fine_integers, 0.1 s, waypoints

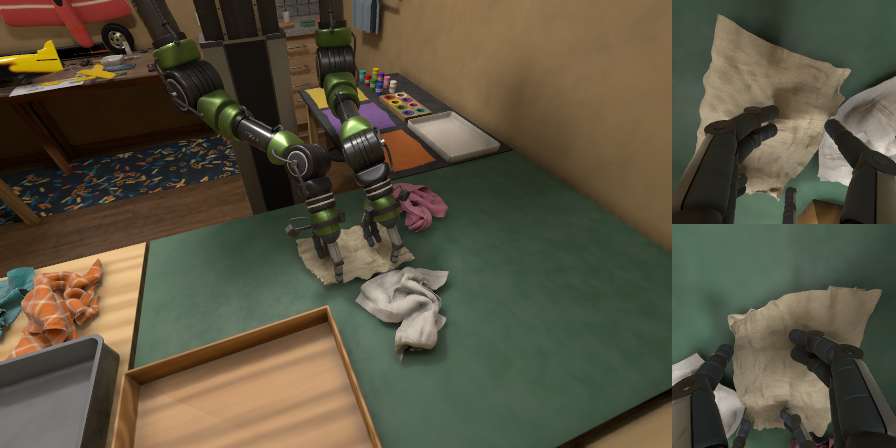R 528 48 36, 0 0 -100, -100 -10 0, 63, tips 0 -66 146, 12 14 146, -12 14 146. L 537 179 39, 0 0 -100, 97 26 0, 52, tips 0 55 146, 12 -14 146, -12 -14 146. Base. Camera 985 -63 600, -69 21 -70, 32 95 -4
52849,4849,3558,23263,-21065,6,6307,0,-6624,14552,1152,1372,14634,-1151,1414,14645,53670,17858,3946,19100,24937,40,5166,0,5489,14563,1152,-1378,14636,-1152,-1397,14644,0,0,0

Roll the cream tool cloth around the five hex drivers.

52874,4823,4407,23247,-21057,-41,6286,0,-6642,14537,1151,1401,14646,-1151,1405,14650,53632,17842,4817,19110,24951,31,5190,0,5468,14552,1151,-1426,14669,-1151,-1383,14669,-8,-14,-2
